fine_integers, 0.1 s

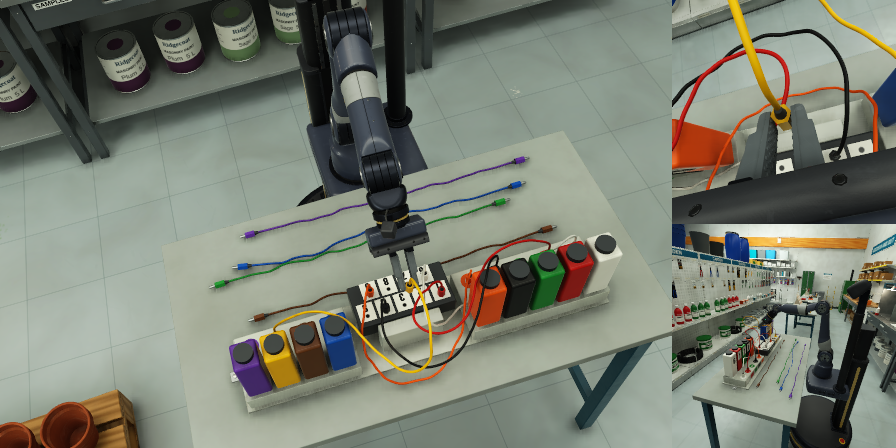R 620 -42 255, 67 0 -74, 1 -100 0, 15. Base. Camera 1222 -237 1443, -55 7 -83, 27 96 -10
62002,-4238,25547,-29334,-89,-11221,1515,0,0,0

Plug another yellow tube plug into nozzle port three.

58343,-4237,22248,-29100,-94,-11817,18,3,1,1
